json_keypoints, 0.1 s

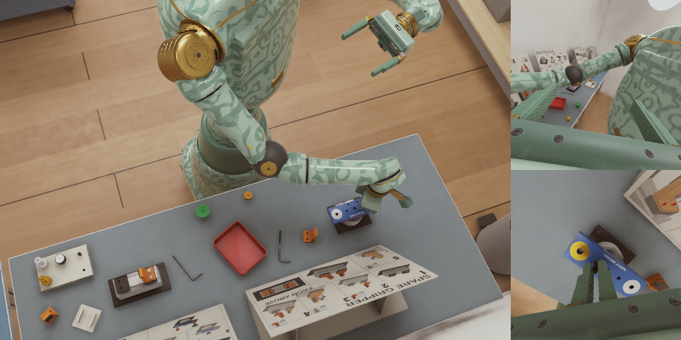R 537 -121 977, 1 0 -100, 25 -97 0, 9. L 326 65 1300, -37 -93 -7, -93 36 9, 110. Base. Camera 487 -726 2288, -18 35 -92, 82 56 5
{"right": {"points": [536.2, -121.3, 1096.9, 533.3, -107.3, 976.9, 540.5, -135.1, 976.9]}, "left": {"points": [370.2, 176.2, 1308.0, 265.8, 88.4, 1305.5, 386.5, 41.5, 1294.0]}, "base": [0.0, 0.0, 0.000]}

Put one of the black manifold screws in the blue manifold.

{"right": {"points": [536.5, -121.2, 1091.4, 534.9, -111.5, 971.4, 539.8, -130.8, 971.4]}, "left": {"points": [370.1, 176.0, 1308.1, 265.7, 88.2, 1305.5, 386.4, 41.2, 1294.0]}}
